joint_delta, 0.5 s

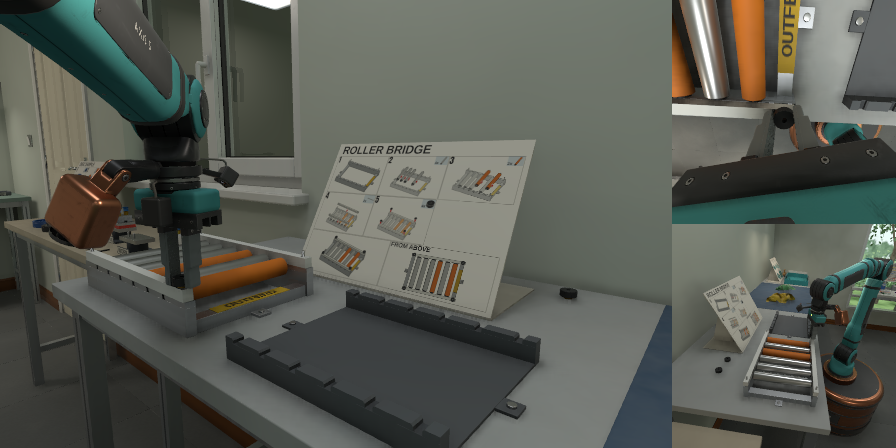R joints -28 -13 116 0 77 -149, 462 214 80, 1 0 -100, -5 -100 0, 24. Camera 14 -207 248, 91 39 -16, 39 -92 -1

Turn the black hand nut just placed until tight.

R500501500500501567476
